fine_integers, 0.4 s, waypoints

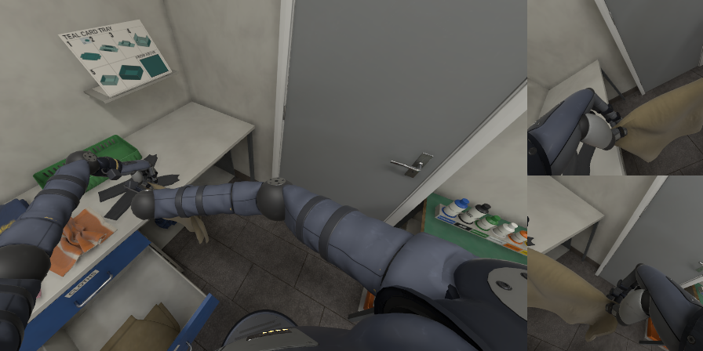R 542 142 649, 12 8 -99, 72 -69 3, 2, tips 15 33 124, 22 50 126, 4 51 124, -13 48 122, -27 49 110. L 680 283 650, -7 -12 -99, -72 69 -3, 3, tips 20 -32 124, 21 -51 126, 7 -48 125, -13 -47 122, -28 -49 109. Base. Head -14 49. Camera 127 -19 1224, 64 -16 -75, -25 -97 0
54225,14179,64881,-28546,-12293,-2171,247,1538,3273,12368,2170,4975,12551,390,5066,12428,-1269,4812,12183,-2717,4901,10958,67977,28314,65040,11835,-27822,1304,290,2007,-3160,12418,2147,-5074,12580,654,-4825,12548,-1275,-4718,12157,-2793,-4872,10936,0,0,0,-2503,8509

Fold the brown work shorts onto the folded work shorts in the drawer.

54178,14142,64925,-28600,-12173,-2195,0,1986,6954,10533,1778,2645,11400,432,4189,11951,-1206,4691,12146,-2709,4898,10959,67956,28316,65097,11937,-27797,1404,21,1989,-7034,10522,1806,-2625,11325,485,-3707,11887,-1291,-4673,12191,-2787,-4870,10936,2491,308,2561,-2608,8464
